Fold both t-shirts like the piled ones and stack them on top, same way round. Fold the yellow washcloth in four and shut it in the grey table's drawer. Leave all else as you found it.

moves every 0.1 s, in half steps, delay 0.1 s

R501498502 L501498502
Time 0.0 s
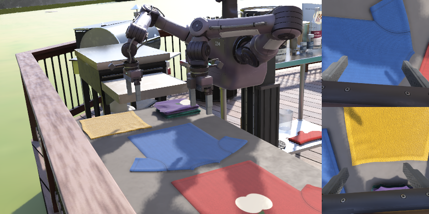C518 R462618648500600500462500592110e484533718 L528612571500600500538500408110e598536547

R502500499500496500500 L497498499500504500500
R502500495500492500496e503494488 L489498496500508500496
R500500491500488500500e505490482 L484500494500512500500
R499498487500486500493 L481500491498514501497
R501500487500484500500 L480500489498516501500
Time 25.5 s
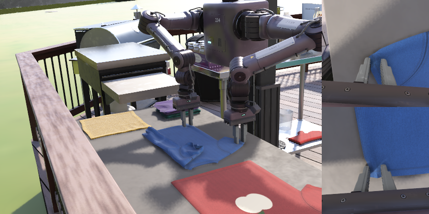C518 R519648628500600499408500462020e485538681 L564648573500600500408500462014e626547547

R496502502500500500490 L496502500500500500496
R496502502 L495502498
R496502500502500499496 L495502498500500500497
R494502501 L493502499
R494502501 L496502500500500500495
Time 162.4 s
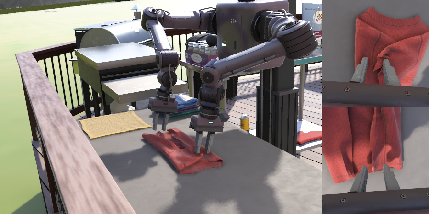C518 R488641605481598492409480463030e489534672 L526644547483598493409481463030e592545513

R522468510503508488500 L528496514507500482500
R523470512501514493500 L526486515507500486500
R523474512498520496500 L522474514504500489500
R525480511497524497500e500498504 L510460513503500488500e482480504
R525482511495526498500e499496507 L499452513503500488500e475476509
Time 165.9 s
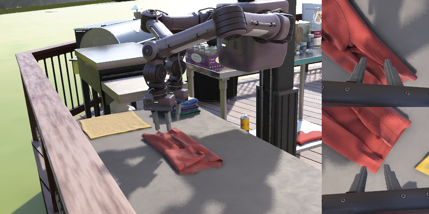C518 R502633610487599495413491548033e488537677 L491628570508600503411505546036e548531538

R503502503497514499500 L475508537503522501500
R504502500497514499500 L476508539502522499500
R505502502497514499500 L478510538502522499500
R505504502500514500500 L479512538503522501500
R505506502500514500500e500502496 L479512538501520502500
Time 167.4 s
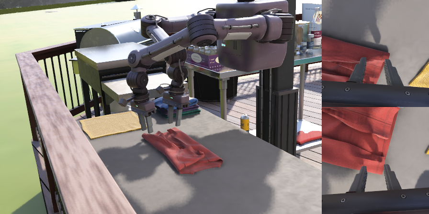C518 R504640610488599495433496574033e488543677 L476640597510599504443502582036e532540566

R503510501 L500508511
hold
hold
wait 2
R502498499 L504498498
R501498497 L505498496
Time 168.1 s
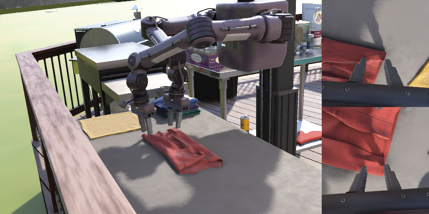C518 R504642610488599495433496574033e488544676 L476642599510599504443502582036e532541568

hold
hold
hold
R503502501 L503502501
R503506501 L503506501
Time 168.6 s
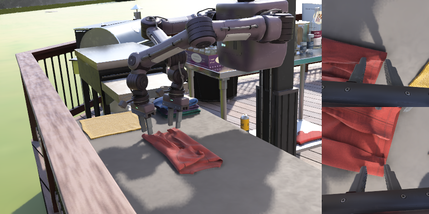C518 R504642610488599495433496574033e488544676 L476642598510599504443502582036e532541568

R501510502 L504510500
R500512500 L503512501
R500514500 L503512501
R503514501 L503512501
R503512501 L504512500
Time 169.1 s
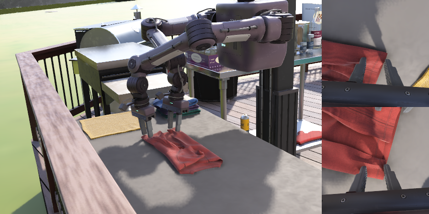C518 R503646610488599495433496574033e488547676 L476645598510599504443502582036e531543568

R500510500 L505512502500500500497
R500510500e503500492 L503510501500500500496
R501508502e502500495 L503508501500500500508
R501504502
R501504502500500500494 L502502499500500500490
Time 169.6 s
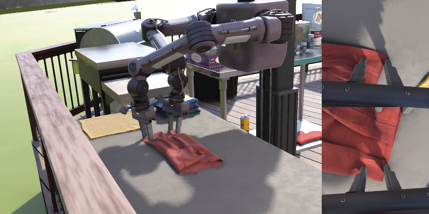C518 R503648610488599494433496574033e488547676 L476648599510599504443502582033e531545569

R504506498 L505502496500500500496
R505504496503500501490 L507502495500500500490
R507504495 L508502492
R508506494500500500490 L509502491500500500490
R510506493 L508502492500500500490
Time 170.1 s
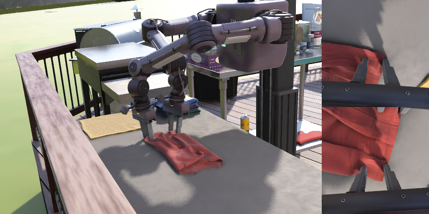C518 R504648609488599495433496574033e488547674 L477648598509599504443502582026e532545568

R508504494 L508502492500500500490
R508504494 L508502492500500500490
R507504497503500501490 L509502491500500500490
R508504494501500502490 L508502492500500500490
R507504497500500500493 L508502492500500500492e497496499
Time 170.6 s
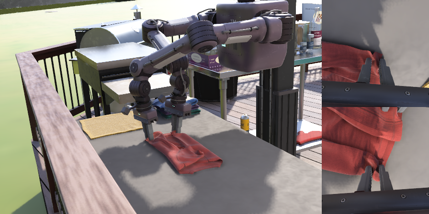C518 R505648607487599495433495574013e489548672 L478648596509599504443502582015e532544565

R505504498500500500493 L507502495500500500493
L505502496500500500493
R504504500 L505502498500500500495
hold
R504504500502500499490 L502502499
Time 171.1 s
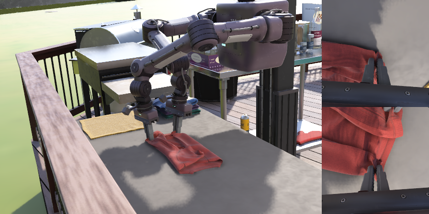C518 R506648607487599495433495574005e489547672 L478648595509599504444502583006e532543565

hold
L504502500500500500490
R503504501499500498500
hold
hold
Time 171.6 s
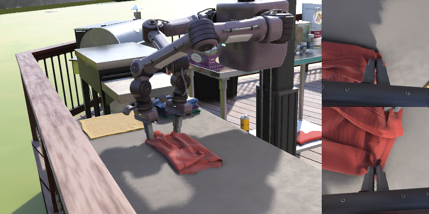C518 R506648607487599495433495574004e489548672 L478648595509599504444502583004e533543565

R504498498 L502494499
R504490498 L504486498
R504482498 L504480498
R505476498 L505476496
R507472495501498502500 L507472495
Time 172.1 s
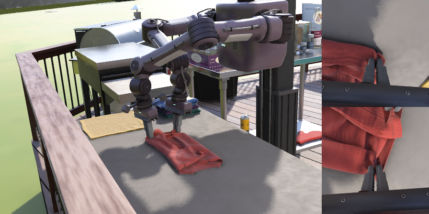C518 R506644606488599495433496574004e489546672 L479644595509599504444502583004e533541563

R506472493 L506470493
R506472493 L506470493
R505470491500498500500 L506470493
R505470491 L507470490
R507470490502496499500 L509470490
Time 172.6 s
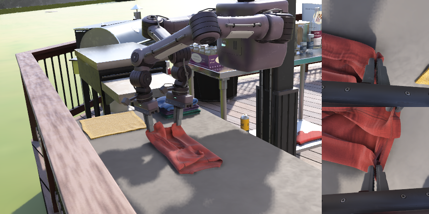C518 R507636604487599495432495573004e489542670 L480636592509599504444502583004e535536559

R508470488e505478487 L508470488
R507472486500496500500e508464483 L507472486
R509474485e510460483 L509474485
R509476485500498500500 L509474485
R508478488500496500500 L509478485
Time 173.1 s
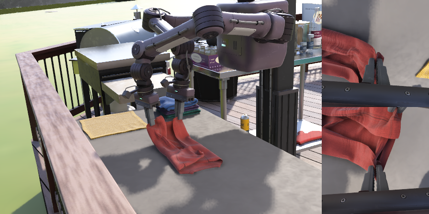C518 R509629600488599495430495571004e491534666 L481629588509599504444502583004e537531555

R508480488 L508480488
R506484489501498502500 L506484489
R507486490 L507486490
R504490494500498500500
R502496499
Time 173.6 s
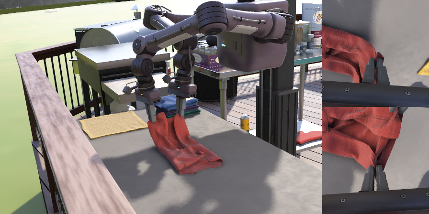C518 R510625597487599495428494569004e492532664 L483625585509599504444502583004e539528553

hold
hold
hold
hold
R503500503
hold
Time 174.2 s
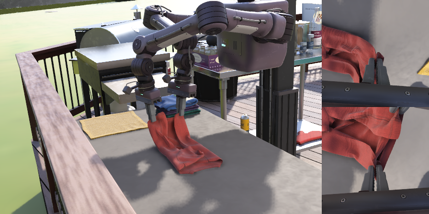C518 R510625597487599495428494569004e492532664 L483625585509599504444502583004e539528553

hold
hold
B500504500
B500512500
B500524500
L505500496 B500536500
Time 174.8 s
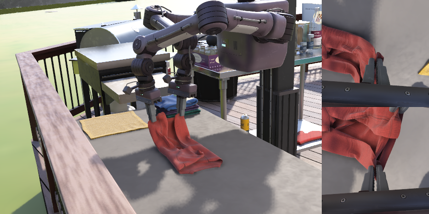C518 R511625595488599494428495569004e494532659 L483625583510599503444503583004e541528548

B500546500
B501553500
L504498498 B501556500
B500555500
B500551500
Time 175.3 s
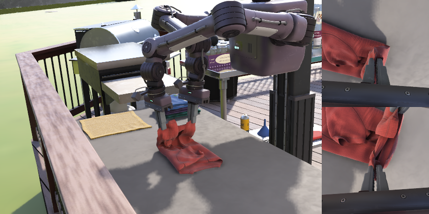C518 R522625568487599495428494569004e505532633 L494625556509599504444502583004e552528521

B500545499
B500537499
B500526500
B500513501
hold
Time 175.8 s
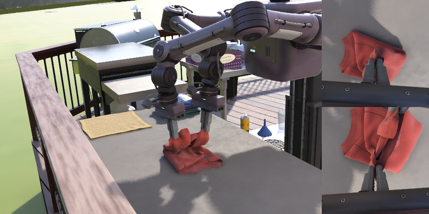C518 R530625549487599495428494569004e512532616 L502625537509599504444502583004e559528505

hold
hold
hold
hold
hold
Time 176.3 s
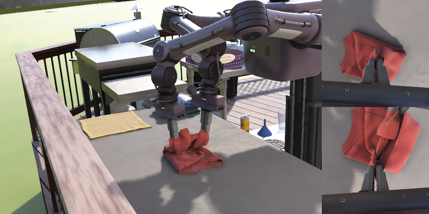C518 R529625550487599495428495569004e512532616 L502625538509599504444502583004e559528505

hold
hold
hold
R504502498503500501500 L504502498501500502500
R506506493e512490477 L506506493503500503500
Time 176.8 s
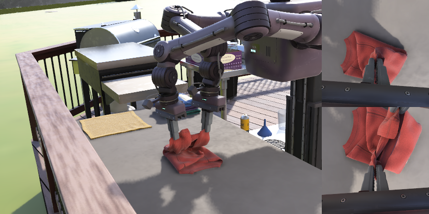C518 R530625549487599495428494569004e512532615 L502625538509599504444502583004e559529504

R506510489505500502500e517486469 L508510488505500502500
R506512489506498504500e518490466 L508512488507500501500
R506514489506498504500 L506514489508500503500
R506514489508500503500 L506516489506498504500
R507516490508500503500 L508518488506498504500
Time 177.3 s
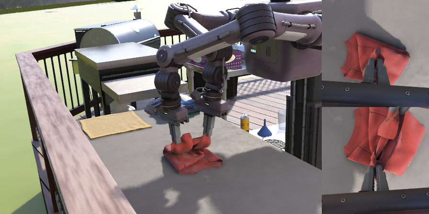C518 R531629546485599501428488568004e517531606 L503629534507599510444496582004e562531498

R507518490508500503500 L506518489508500503500
R505520491508500503500 L507520490508500503500
R506522493506498504500 L506522493508500503500
R505522496506498504500 L504522494508500503500
R505522496506500504500 L504520494506500504500
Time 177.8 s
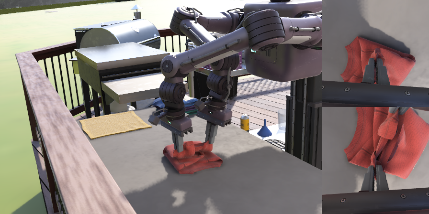C518 R532635543482598508428481567004e521534598 L505635531504598517443488582004e565536492

R505522496505500502500 L504520494506500504500
R503520497505498502500 L505520498505500502500
R502518499505498502500 L504520498505498502500
R503518501505500502500 L502518499505498502500
R503516501505500502500 L502516499503500503500
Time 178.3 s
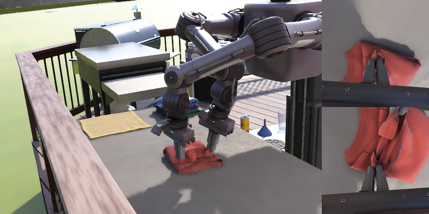C518 R533641541480597513428476565004e525539592 L505641529502597523443482580004e568540489

R503512501 L503512501
R501506502501500502500 L503506501501500502500
hold
hold
hold
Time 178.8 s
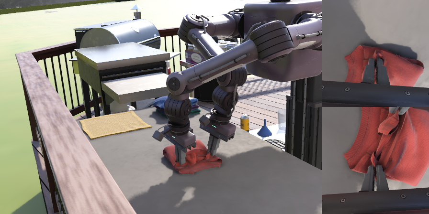C518 R533643541479597515428474564004e527540591 L505643529501597524444480580004e568541489

hold
hold
R500498504 L500498504
hold
hold
R502500504
hold
R502500504502500499500
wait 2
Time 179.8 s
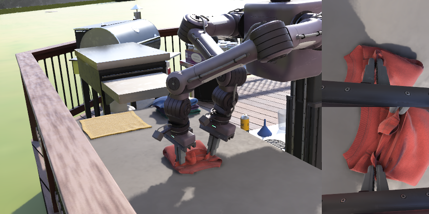C518 R532643541479597516428474564004e527540591 L505643529501597524444480580004e568541489

hold
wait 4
R501500502498498501510 L499502503499500498510
R501504502497496499518 L501504502497500499518
R501502502495498498500 L503502501495500498500
R502498499492498497526 L504498498492500497526
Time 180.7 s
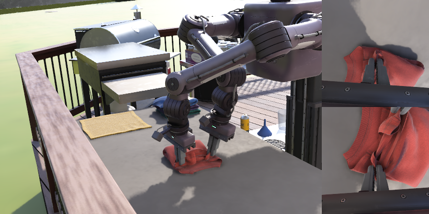C518 R533644541479597513427476564009e526540592 L505644529502597523444482581015e567541490

R502498495491498495500 L504498494490500498500
R507500490489500496500 L505500491489500496500
R509502485487500495500 L508502488489502494500
R510502483487498495500 L510502483487502495500
R510502478489498494500 L512500477487500495500
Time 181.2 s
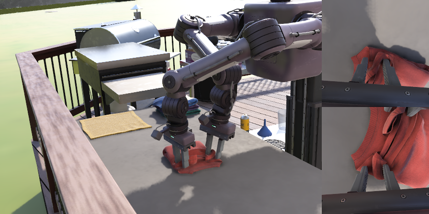C518 R534644538484599503425486565030e522541596 L507644526506599512444493582030e564540493

R513498475489500496500e492518508 L513498475489500496500
R513494475489500496500e493518505 L514494472489500496500
R513488475492500497503e498506501 L515488474490500498503
R510474478495500498500 L511474480
R509460485497500499510 L509460485499500498510
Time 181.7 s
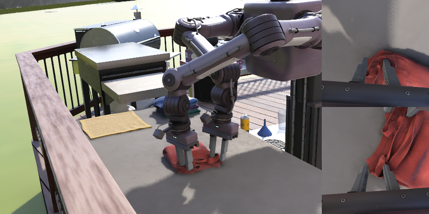C518 R537642530488599495425494565033e522543596 L510642518509600504444502583030e565536492

R505446496 L503444497
R500442511500500500505 L500440511499500498505e500466509
R490444526 L492444527
R488454536e483462531 L488454536
R490474526e493468518 L492474526
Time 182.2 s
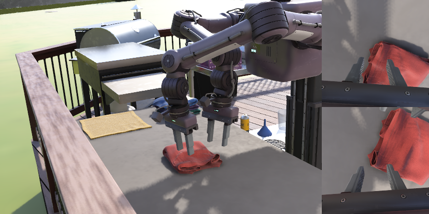C518 R536627534487599495425494565045e519534602 L508627522510599504444502583045e566528494

Re498492505
R503500501
hold
hold
R502498504 L502498504
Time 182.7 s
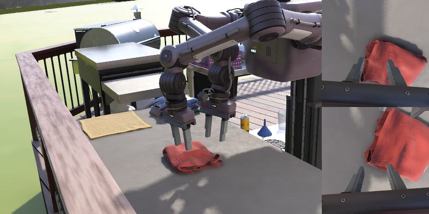C518 R535627534487599495425494565045e519532602 L508627522510599504444502583045e565528495

hold
R502498504 L502498505
L502498504
hold
hold
hold
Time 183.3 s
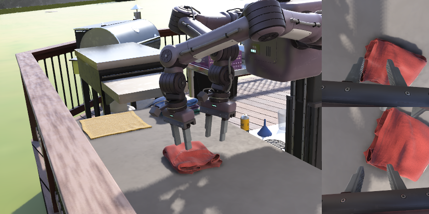C518 R535627535487599495425494566045e519532602 L508626523510599504444502583045e565528495

B500496500
B500484500
B501468501
B501455501
B501448500
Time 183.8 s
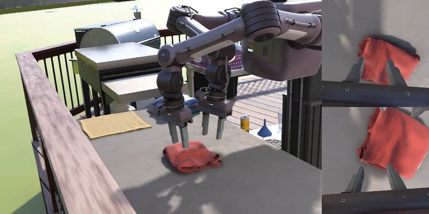C518 R531627545487599495425494565045e513532614 L504626533510599504443502582045e560528506

B501449499
B502456500
L507500490501500502500 B501469500
B500486500
hold
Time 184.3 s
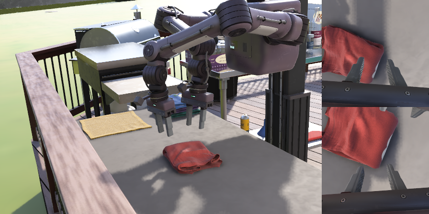C518 R521626566488599494425495566045e506532632 L494626554510599503444503583045e552528524

hold
hold
hold
hold
hold
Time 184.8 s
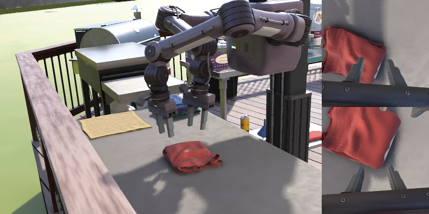C518 R522627564487599495425494565045e506532632 L495626552510599504444502583045e552528524

hold
L504498498
hold
hold
R500498504497502499500 L502500505497502499500
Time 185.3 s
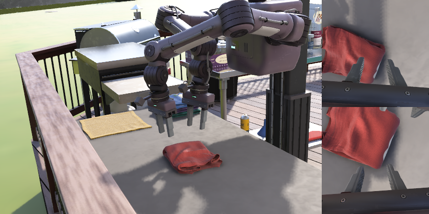C518 R522627564487599495425494565045e506532632 L495626552510599504444502583045e552528524

R501498506492506497503 L501500508495504498503
R501500506489510496500 L501500508490506498500
R499502507489512494505 L502502510489506496506
R501504506486514493500 L502506510489508494500
R499506507484516494500 L502508510486508493500
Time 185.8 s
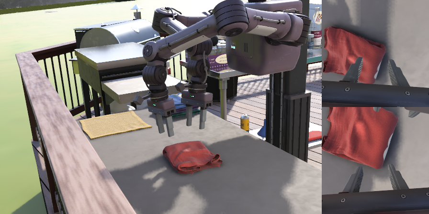C518 R522627565491599486431504573050e501535639 L495628554513599495449511585051e548527530

R499508507483516492500 L503508512484510494500
R500510509483516492505 L503510512484510494504
R500512509483516492500e479548546 L502512510485510496500
R501512506483516492500e479560551 L503512507484510494500
R498514505483514490500e486550552 L502514505485508491500
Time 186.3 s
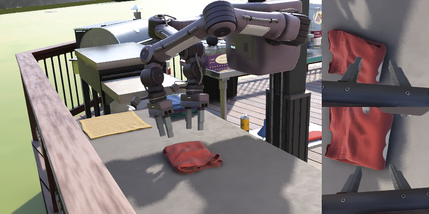C518 R521630567495596472445521581055e496545651 L495631556518596479458526587055e542529542

R498516505483512490500 L502516505485506491500e479512557
R500518504484510489500 L502516505486506493500e483510556
R502520504484508489500 L502516504489506494500e484516553
R502516504485508491500 L503514501490506493500
R502514504489508494500 L503512501491506495500
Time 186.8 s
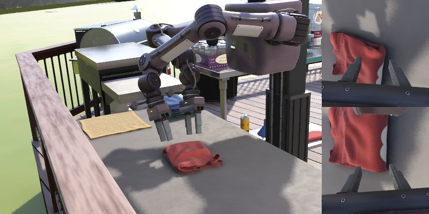C518 R521635568501591458455538581055e494553664 L495636557523591467466540585055e538533556

R500510500494504496500 L503508501
hold
L504500498498500501500
hold
L504498500500500500500
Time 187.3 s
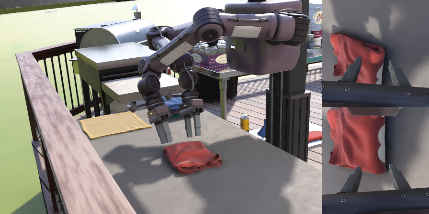C518 R521637568502589455458541581055e494555666 L495637558524590464467542584055e537534558

R503498501
hold
R503498497
hold
R504500498
hold
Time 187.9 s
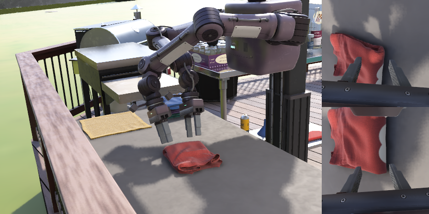C518 R521637568502589455458541581055e494555666 L495637558524590464467542584055e537534558

hold
R502502499 L502502499
R504508498 L504508498
R504512498 L504512498
R503514497 L503514497
R503516497 L505516496
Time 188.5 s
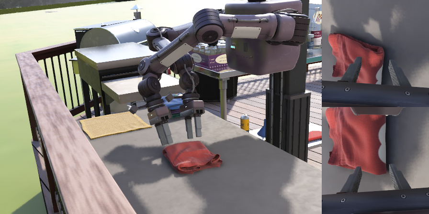C518 R521639567502589455458541581055e494557665 L495639557524590464467542584055e537536558

R503516497 L505516496
R504516498 L505514496
R504516498 L505514498
R504512498 L505512498
R503508497500500500493 L503510497500500500493
